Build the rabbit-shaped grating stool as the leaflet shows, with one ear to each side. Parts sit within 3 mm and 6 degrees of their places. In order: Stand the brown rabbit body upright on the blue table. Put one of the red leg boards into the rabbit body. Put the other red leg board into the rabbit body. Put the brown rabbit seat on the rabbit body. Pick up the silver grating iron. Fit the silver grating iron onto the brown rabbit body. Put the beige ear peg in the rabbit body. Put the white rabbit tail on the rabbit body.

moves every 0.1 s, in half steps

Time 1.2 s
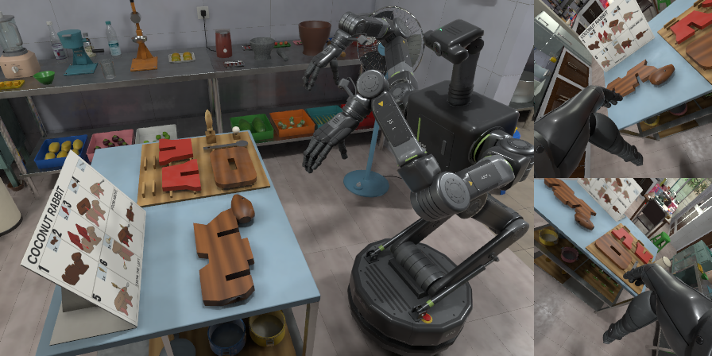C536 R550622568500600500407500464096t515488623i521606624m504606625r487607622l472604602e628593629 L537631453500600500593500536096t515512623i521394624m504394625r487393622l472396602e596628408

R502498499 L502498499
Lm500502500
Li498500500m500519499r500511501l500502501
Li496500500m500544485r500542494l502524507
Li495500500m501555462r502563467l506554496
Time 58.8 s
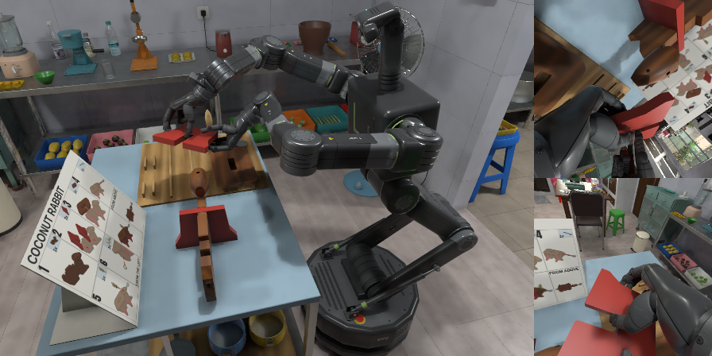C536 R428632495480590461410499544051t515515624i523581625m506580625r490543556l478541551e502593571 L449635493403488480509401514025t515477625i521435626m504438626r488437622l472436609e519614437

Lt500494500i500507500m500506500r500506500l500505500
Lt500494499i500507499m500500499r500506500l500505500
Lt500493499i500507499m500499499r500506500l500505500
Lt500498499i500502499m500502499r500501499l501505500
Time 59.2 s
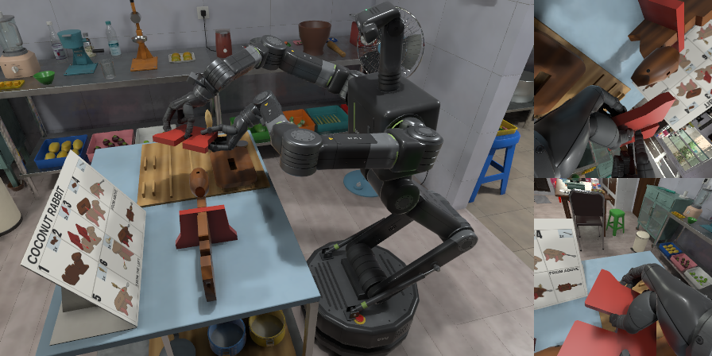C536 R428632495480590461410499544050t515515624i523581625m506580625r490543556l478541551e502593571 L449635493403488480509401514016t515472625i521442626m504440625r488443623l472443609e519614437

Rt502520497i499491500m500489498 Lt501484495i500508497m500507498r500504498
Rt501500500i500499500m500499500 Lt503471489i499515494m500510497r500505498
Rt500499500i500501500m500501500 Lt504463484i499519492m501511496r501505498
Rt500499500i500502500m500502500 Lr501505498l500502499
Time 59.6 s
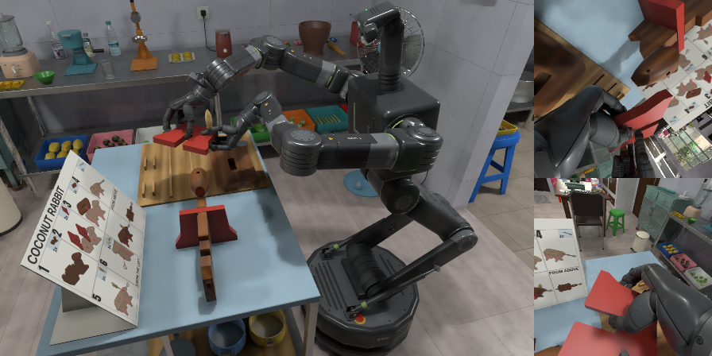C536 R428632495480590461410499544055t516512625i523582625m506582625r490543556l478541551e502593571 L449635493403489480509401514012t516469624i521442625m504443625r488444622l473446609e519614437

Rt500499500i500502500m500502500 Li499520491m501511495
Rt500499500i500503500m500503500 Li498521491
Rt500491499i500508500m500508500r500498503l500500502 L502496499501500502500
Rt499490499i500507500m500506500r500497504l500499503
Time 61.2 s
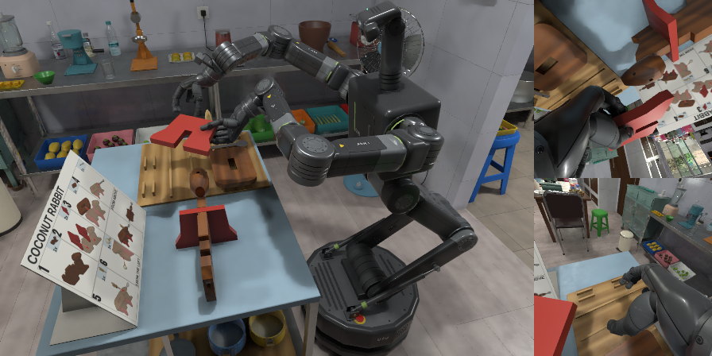C536 R432625522474590465417498556068t515505624i524588625m506588625r490540566l479540559e508589589 L452623479404497473507401487012t516470624i523443626m504443625r488444621l474446609e523612424

R504536612503524501500e523522573 L519472423542492500500
R507534612501524502500e525520569 L521480422542492500500
R507534612503524501500e526518563 L521486422542492500500
R504536612503524501500e528524562 L519488423544492499500
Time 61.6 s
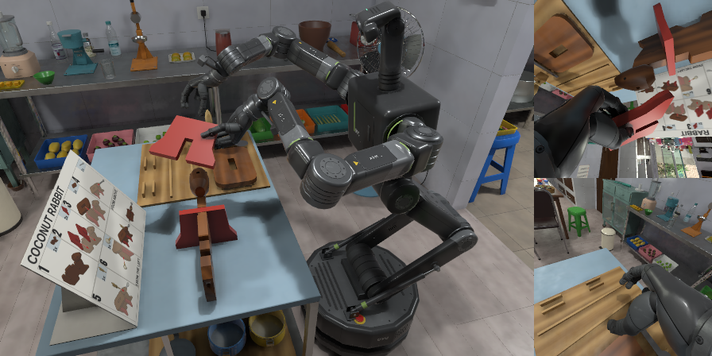C536 R432632544468590471427496569068t515505624i524588625m506588625r490540566l479540559e513593603 L456620465405506468508409460012t516470624i523443626m504443625r488444621l474446609e530615408

R503538610503524501500e527526556 L518490421543492498500
R503540610504524502500e529530555 L518490421541492499500
R504534612504522502500e532526553 L519488419541490499500
R505534614503522501500e533528550 L520488420542490500500
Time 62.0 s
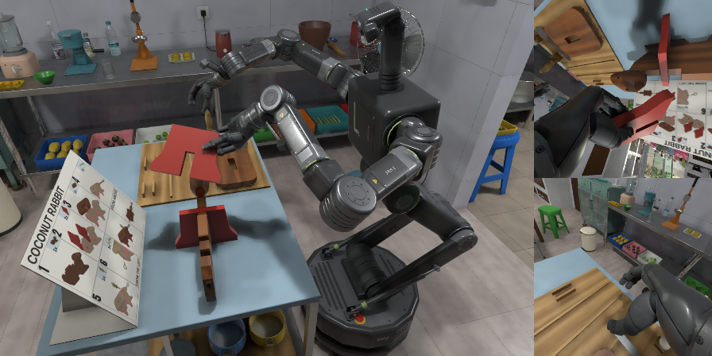C536 R432640566463590478439494579068t515505624i524588625m506588625r490540566l479540559e519598614 L459620449408517466509423436012t516470624i523443626m504443625r488444621l474446609e540621395

R505528614501524502500e535522547 L520486420542492500500
R506524615501524502500 L520490420542492500500
R506512606502522503500 L518488421541492499500
R505506593503518501500 L518490421543492498500
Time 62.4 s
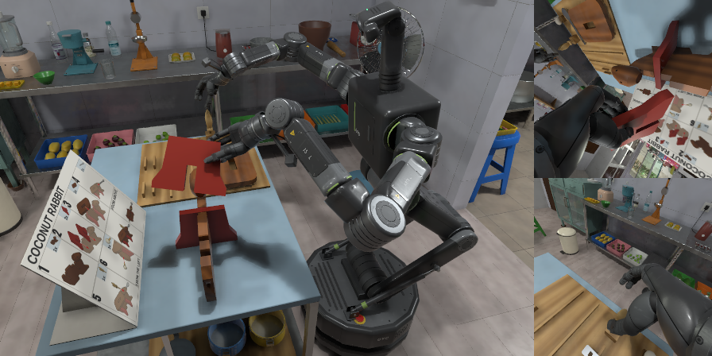C536 R433645587459590484451493587068t515505624i524588625m506588625r490540566l479540559e526603623 L462618434410528468512444418012t516470624i523443626m504443625r488444621l474446609e552626385

R503500563503514501500 L518492421543492498500t501464484i497521490m500512494
R502496531 L519496419544492499500
L520504418542492500500i499521491l499500500e574516467
L519516416542492500500t501465484i503520492r500501500e573516470
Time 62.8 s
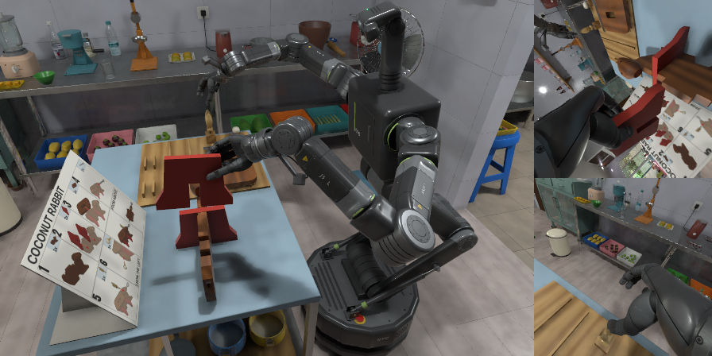C536 R433645594458590487455493589068t515505624i524588625m506588625r490540566l479540559e528605625 L465619419412538473516470406011t516469624i516442625m503444625r488447620l474446609e565629378

L519532419541492499500e575516474
L516552422538492498500
L516560430535492500500t500466484i502522490r500502499
R503498501 L515562440531494500500
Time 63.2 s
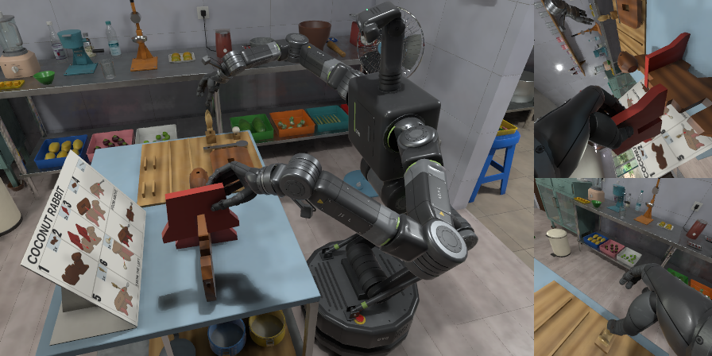C536 R433644593458590487455492589068t515505624i524588625m506588625r490540566l479540559e528605625 L468629405414546479521494402011t517469624i522442626m503444625r488445622l473446609e580633374

L513548455522496501500
L505522478510498501500
L503504493503498501500
Lt498465484m502512493l500501500
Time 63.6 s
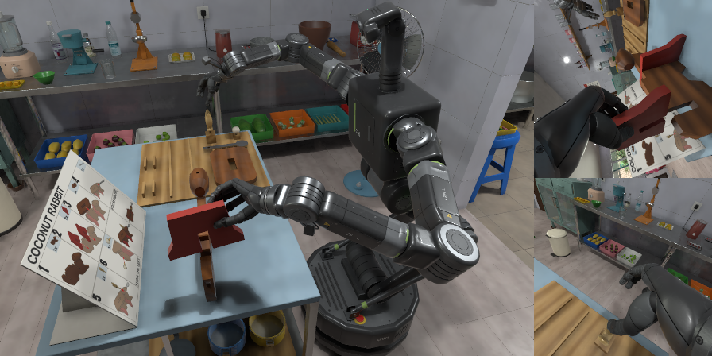C536 R433645593458590487455492589068t515505624i524588625m506588625r490540566l479540559e528605625 L469634400414547481522501403011t517470624i524443625m503444625r487445622l473445609e585635373

hold
hold
Lm500511494l501502499
L502496503
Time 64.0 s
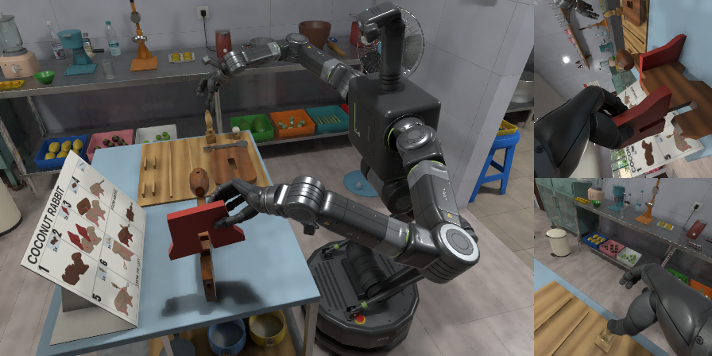C536 R433645593458590487455492589068t515505624i524588625m506588625r490540566l479540559e528605625 L469634400414547481523501403011t517470624i524443625m504444625r487445622l473446609e585635373

R501498502
hold
hold
hold
L504504502494504506500
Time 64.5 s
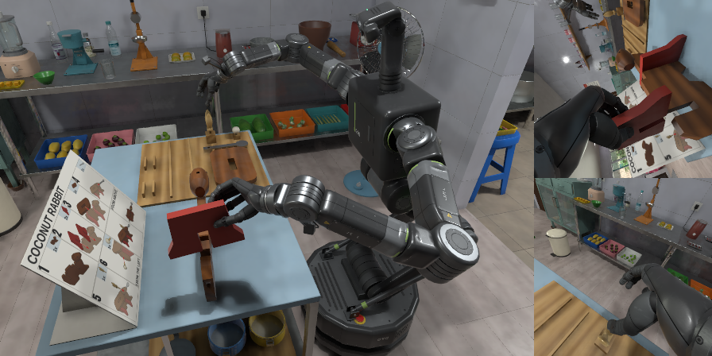C536 R433645594458590487455492589068t515505624i524588625m506588625r490540566l479540559e528605625 L469634401414547481523501403011t517470624i524443625m504444625r487445622l473446609e585635373

L504510502488508512500
L504516500485510514500t497464484i496521490m501512494l502501500
L504518500487508510500
L503520501492506507500
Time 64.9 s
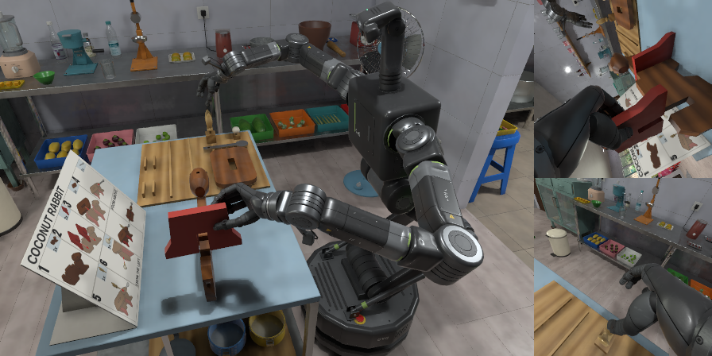C536 R433645594458590487455492589068t515505624i524588625m506588625r490540566l479540559e528605625 L469637401410540482518495402011t514470624i517443625m503444625r487445621l475446609e588636372

L501522502t499465484i503518492l498500500
L501530502
L503540501
L503546501i497521490m501512493r501504499l500501499
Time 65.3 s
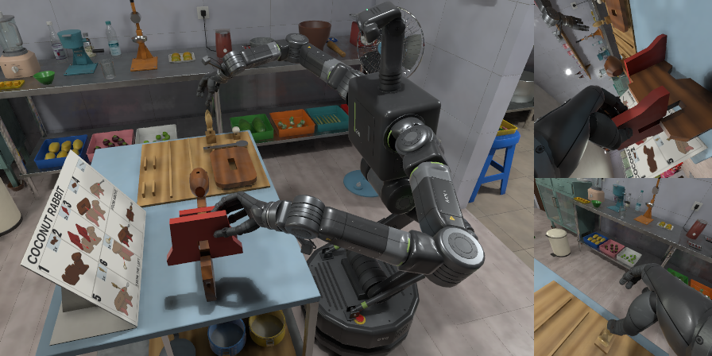C536 R433645594458590487455492589068t515505624i524588625m506588625r490540566l479540559e528605625 L469644401409538483516494402012t514470624i524443625m504444625r487445622l473445609e589638373

L503546501l501502499
L503530501
L503512501i494520490l502501500
hold
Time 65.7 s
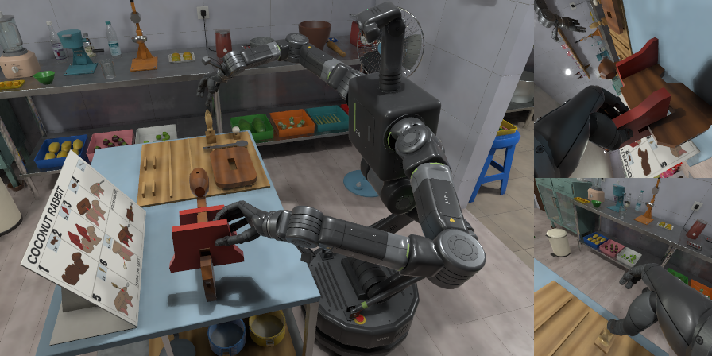C536 R433645594458590487455492589068t515505624i524588625m506588625r490540566l479540559e528605625 L469650401409538483516494402012t513471624i525445625m503445624r488445622l474446609e590639373

hold
Lt503464484i499518492
L504504502499498503500i500517493
L504518502500496507500
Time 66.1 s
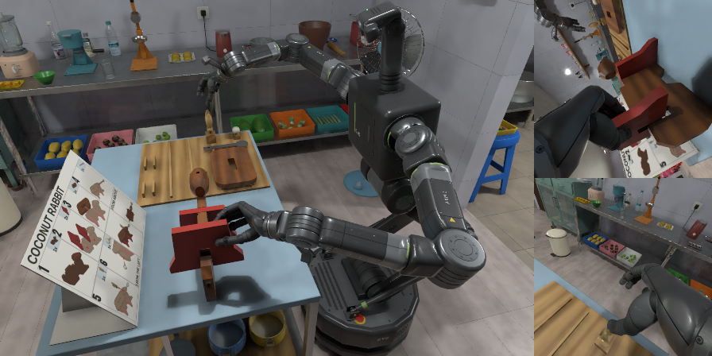C536 R433645594458590487455492589068t515505624i524588625m506588625r490540566l479540559e528605625 L469651401409537482517494402012t512471624i519443625m503444624r488445622l475446609e590639373

L504530502501494509500
L504530502
L503526501
L501524502
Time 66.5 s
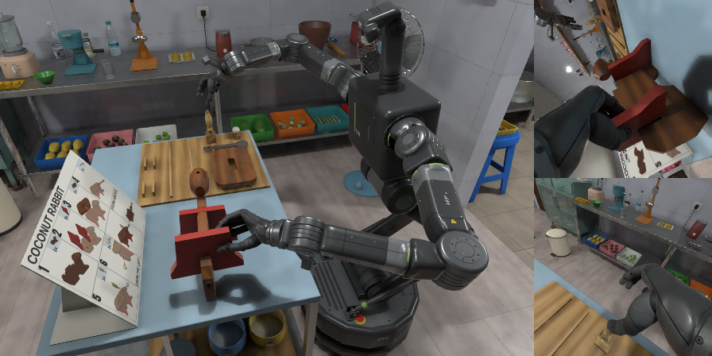C536 R433645594458590487455492589068t515505624i524588625m506588625r490540566l479540559e528605625 L469656401408535480519495402012t513470624i518443625m503444624r488445622l475446609e593641373

L501530502t504464484m502512494l499500500
L501546502
L501560502500500500500e500518504
L500562500
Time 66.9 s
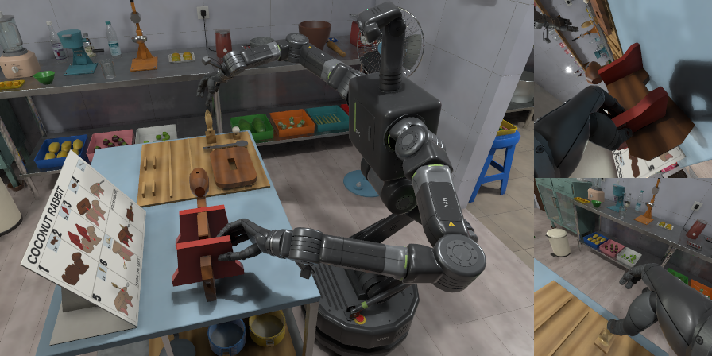C536 R433645594458590487455492589068t515505624i524588625m506588625r490540566l479540559e528605625 L469665401408534480519495402012t512471624i518443625m505444625r488445622l474445609e593644374

L502554499
L500538500
L503520501t505464485m500511495l499501499
L503508501
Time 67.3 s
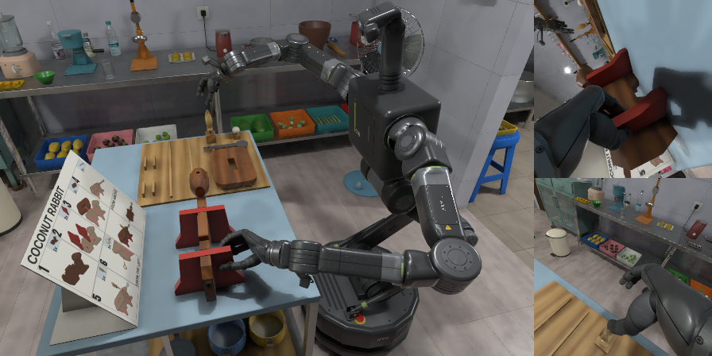C536 R433645594458590487455492589068t515505624i524588625m506588625r490540566l479540559e528605625 L469673401408534480519495402012t512471624i518443625m504444625r488444622l473445609e593647375

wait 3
Lt505472490i501513495m501509496l501500500
Lt501490498i501504499m500503499r500501500
Lt500501500i500499500m500499500r500499500l500499500
Lt500501500i499499500m500499500r500498500l499499500
Lt500501500i499498500m500498500r500498500l499498500
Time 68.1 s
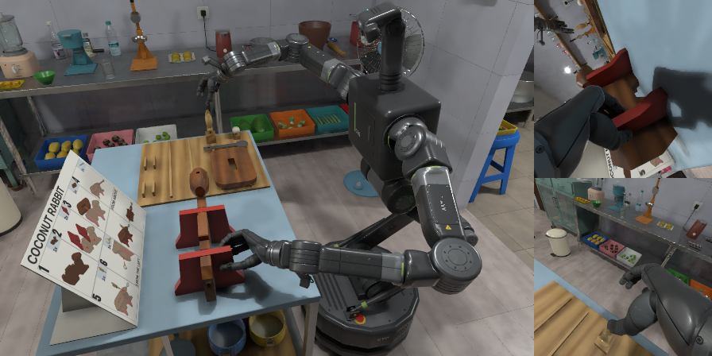C536 R433645594458590487455492589068t515505624i524588625m506588625r490540566l479540559e528605625 L469673401408534480519495402016t512473624i518442625m504442625r488443622l473444608e593647375

Lt500501500i500498500m500498500r500497500l499497500
Lt501504500i500493500m500493500r500493500l500493500
Lt502508500i501489500m500488500r500491499l499488501
Lt502508500i502487500m500486500r500487499l500484501
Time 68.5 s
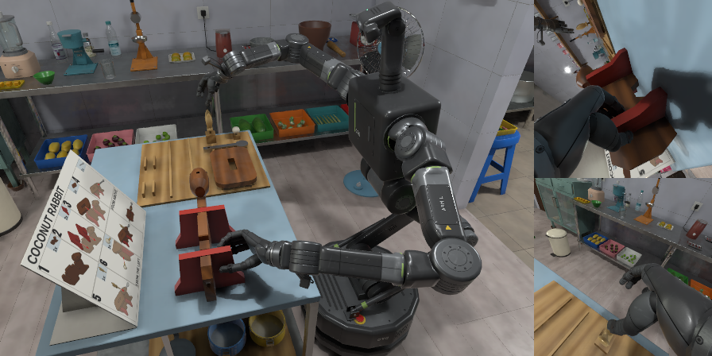C536 R433645594458590487455492589068t515505624i524588625m506588625r490540566l479540559e528605625 L469673401408534480520495402023t512475624i518437625m504438625r488438622l472439609e593647375

Lt502504500r500490499
Li502495500r500492500l500492500
hold
Ll500498500
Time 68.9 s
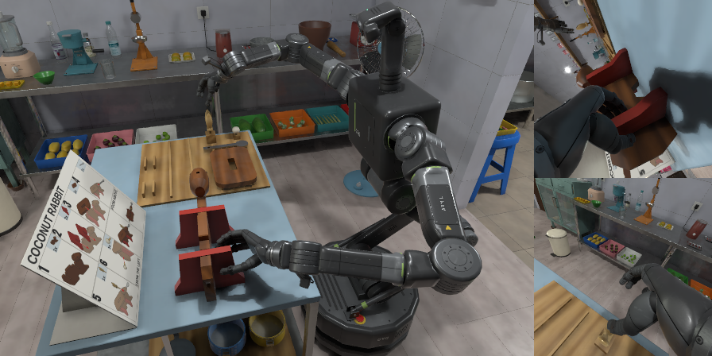C536 R433645594458590487455492589068t515505624i524588625m506588625r490540566l479540559e528605625 L469673401408534480520495402040t514481624i521426625m503426625r488425622l472423610e593647375

hold
L505496501
L522488505
L543476509
L552452513
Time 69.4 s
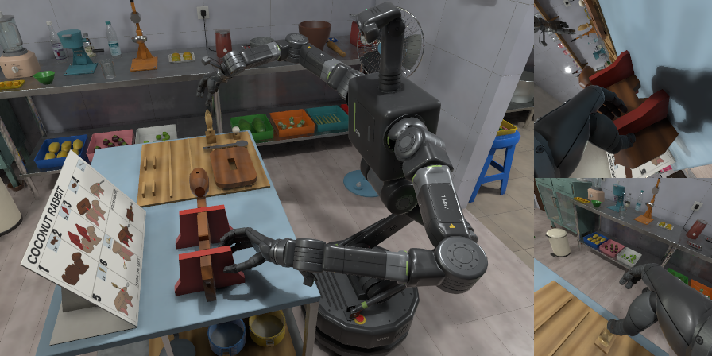C536 R433645594459590487455492589068t515505624i524588625m506588625r490540566l479540559e528605625 L472672402408534480520495402040t514481624i521426625m503426625r488425622l472423610e596644374

L548430511
L533412508
L519404505
L511414503
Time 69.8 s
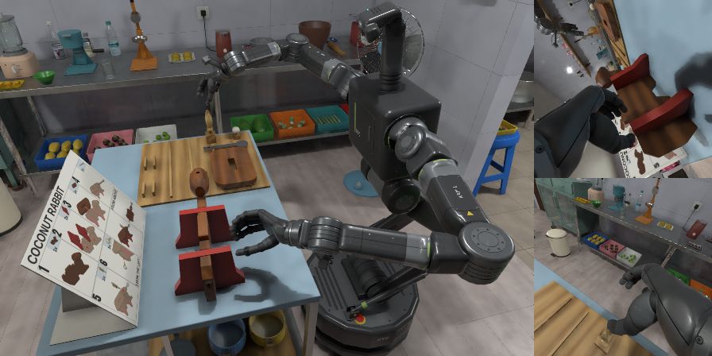C536 R433645594458590487455492589068t515505624i524588625m506588625r490540566l479540559e528605625 L480658403408534480520495402040t514481624i521426625m504426625r488425622l472423610e603633371

L508432502
L505460501
hold
hold
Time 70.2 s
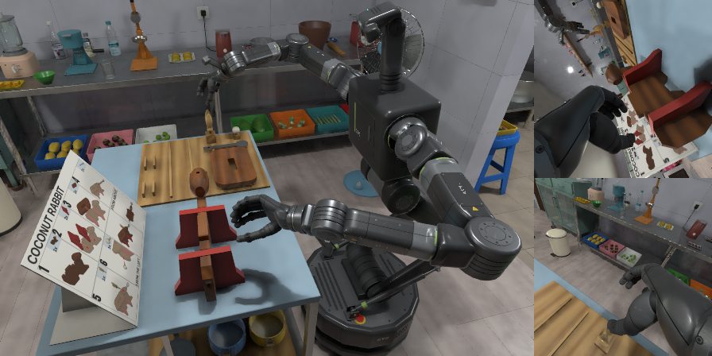C536 R433645594458590487455492589068t515505624i524588625m506588625r490540566l479540559e528605625 L481647404408534480520495402040t514481624i521426625m504426625r488425622l472423610e603630371

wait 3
Lt501501500i500499500
Lt500507501i501491502m501495501r500506498l500502500
Lt500518501i502480501m501484501r501522487l503516496
Lt500526500i502477500m502475501r502533467l506534481
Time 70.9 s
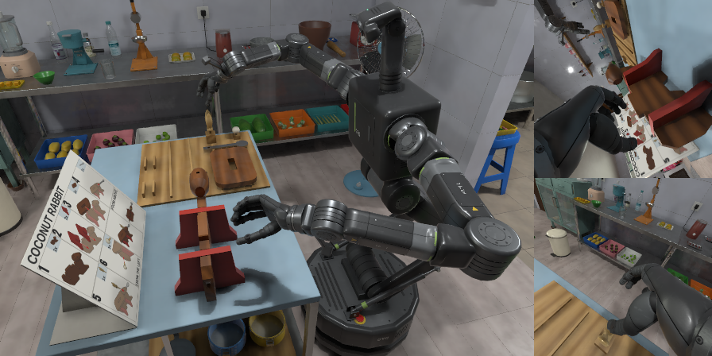C536 R433645594458590487455492589068t515505624i524588625m506588625r490540566l479540559e528605625 L481647404408534480520495402065t515493626i522411627m504415627r488441613l474434607e603630371

Lt501524497i502479497m502475499r502527453l506534463
Lm502483498r501512461l505520458
Ll501504473
Lt500502500l500500489
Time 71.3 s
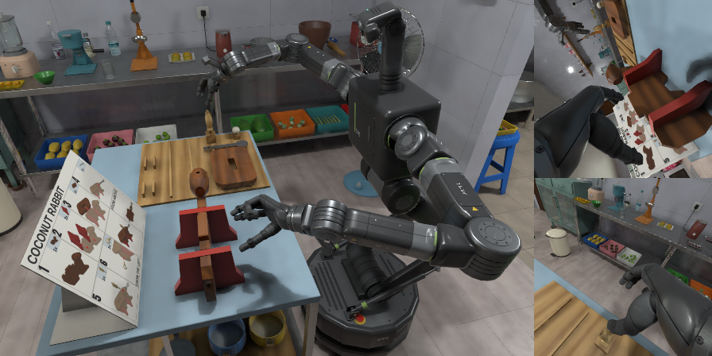C536 R433645594458590487455492589068t515505624i524588625m506588625r490540566l479540559e528605625 L481647404408534480520495402096t515512623i524395624m506394625r490460568l479461564e603630371

Li500499500r500500498
Lr500500498l500500498
hold
Ll500500498
L497490514506498494500t500495501i500505501m500507500l500500498
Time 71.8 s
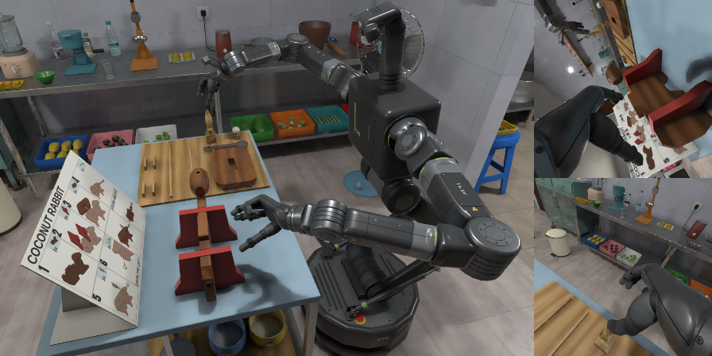C536 R433645594458590487455492589068t515505624i524588625m506588625r490540566l479540559e528605625 L481647404408534480520495402096t515512623i524394624m507394625r490460566l478461561e603630371

L488478535516496484500t500489501i500511501m500512500e463518501
L478466560528494474500t500489501i500512501m500513501e437530503
L471458576535494465500t500496501i500501501m500502501
L466454583539492460500t500484501i500507501m500507500r500499498l501500498
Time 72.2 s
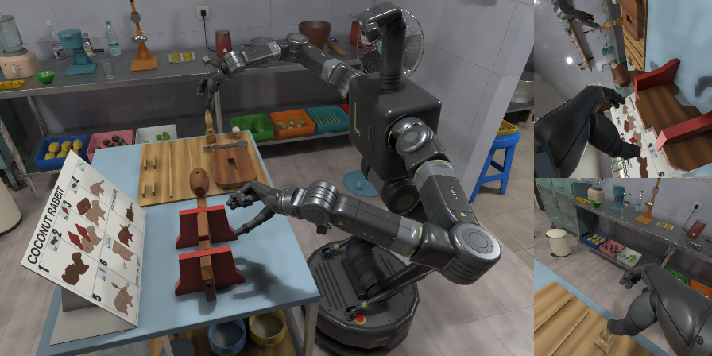C536 R433645594458590487455492589068t515505624i524588625m506588625r490540566l479540559e528605625 L477643413415550484523507403081t515501625i524405626m507406626r490460566l478461560e593635372

L464450587542492458500t500496500i500502500m500504500r500499500l501500500
L465452586544492460500t500500499i500505499r500500501
L466454588544492460500t500504499i500499499
L468458590541488459500i500501499
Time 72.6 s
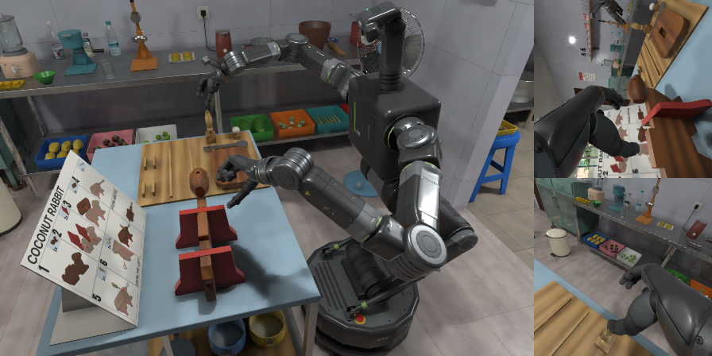C536 R433645594459590487455492589068t515505624i524588625m506588625r490540566l479540559e528605625 L471635430433574497532526409073t515497625i524409626m506410626r490460566l479461560e570638378

L467462597538486458500t500490500i500502500m500505499r500500499l500500499
L472472605536482459500t501477499i499508501m500511499r500500497l500500497e407478547
L477482614532476460500t500501500i500501500m500499500r501500500l500499500
L486494616525470464500i500498500r500500501l500500501
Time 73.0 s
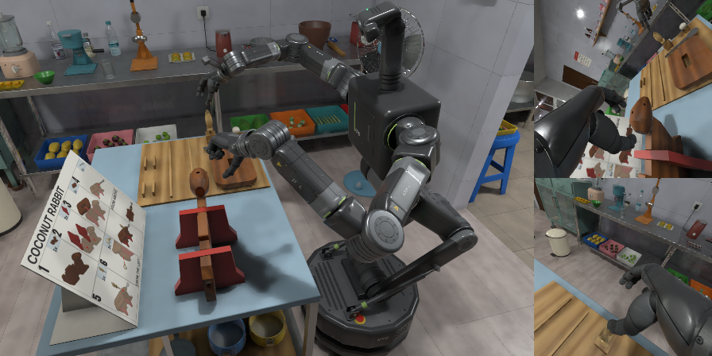C536 R433645594458590487455492589068t515505624i524588625m506588625r490540566l479540559e528605625 L466631451456589510551534421053t516483625i523414626m506416625r490460564l479461558e552635387

L491506620519468465500i501496499
L498520618511464468500
L506530618503462470500
L509536616498462473500t500501500
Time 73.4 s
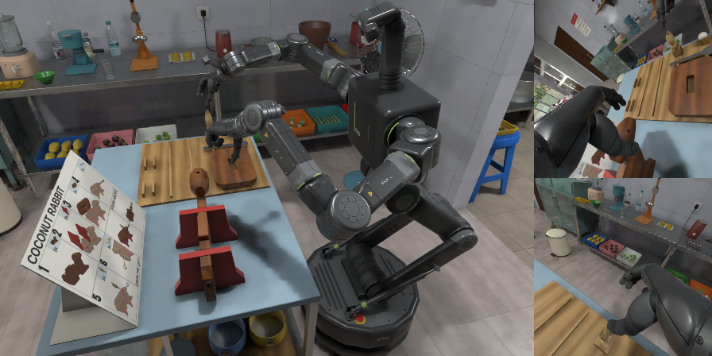C536 R433645594458590487455492589068t515505624i524588625m506588625r490540566l479540559e528605625 L465633471473596511571528436071t515496625i524410625m506410625r490460566l478461560e537631399

L511540615496462474500
L511542615494460475500
L512542614493460474500e438476610
L511542612494460475500
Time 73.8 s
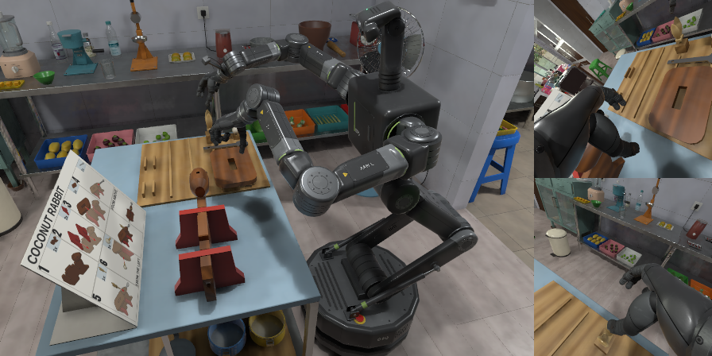C536 R433645594458590487455492589068t515505624i524588625m506588625r490540566l479540559e528605625 L468642493488599502589512456072t515497625i524410625m506410625r490460566l478461560e524628418

L512544609496460477500
L515550606500458481500
L518560599504456488500e477510609
L519570586509452499500e487502583
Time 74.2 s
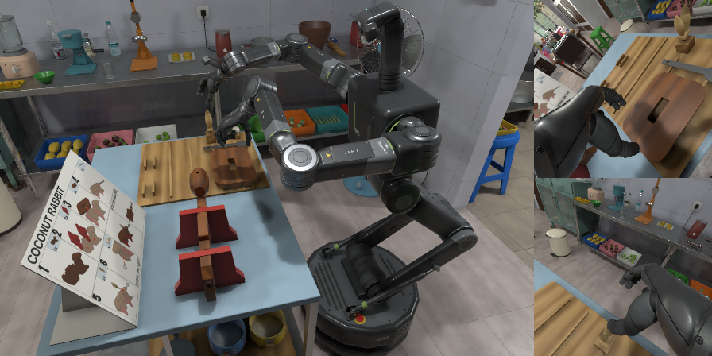C536 R433645594458590487455492589068t515505624i524588625m506588625r490540566l479540559e528605625 L471653517504600500599496485072t515497625i524410625m506410625r490460566l478461560e518627440

L523578573513448511500e493488562
L522574557515452517500e496482547
L521566546516458519500e497498546
L516548530511470514500e499512538
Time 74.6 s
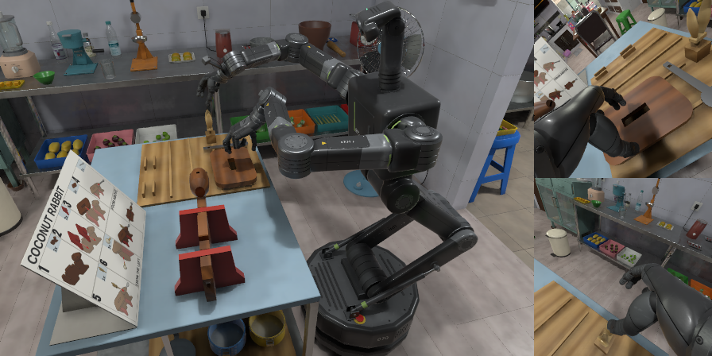C536 R433645594458590487455492589068t515505624i524588625m506588625r490540566l479540559e528605625 L474668529494599508598504517072t515497625i524410625m506410625r490460566l478461560e517625451

L508522514
L504504502
hold
hold
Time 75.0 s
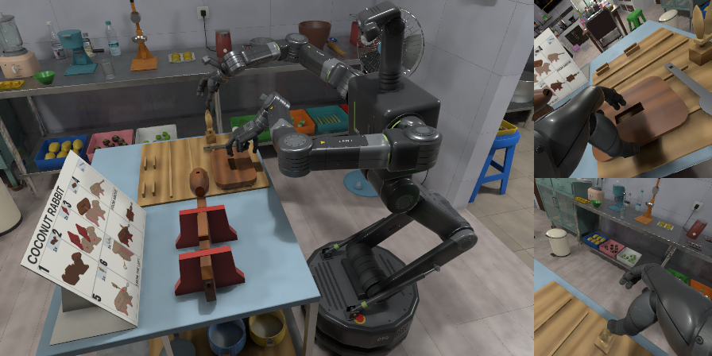C536 R433645594458590487455492589068t515505624i524588625m506588625r490540566l479540559e528605625 L475671531491599510597507523072t515497625i524410625m506410625r490460566l478461560e517627453

hold
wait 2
L502498496
hold
hold
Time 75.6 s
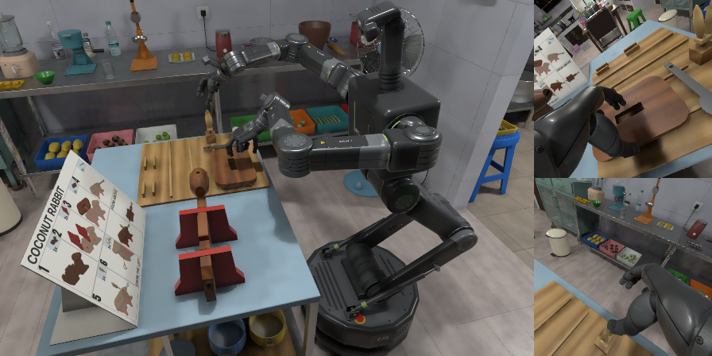C536 R433645594458590487455492589068t515505624i524588625m506588625r490540566l479540559e528605625 L475671531491599510597507523072t515497625i524410625m506410625r490460566l478461560e517627453

hold
L502524499
L501550497
L502564496501500502500
